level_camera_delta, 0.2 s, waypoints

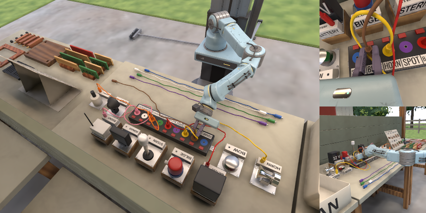R 88 695 417, -52 46 -72, -82 -2 58, 15. Camera 768, -7 77 63, 100 9 0

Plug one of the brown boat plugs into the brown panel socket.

R500503500500500500485
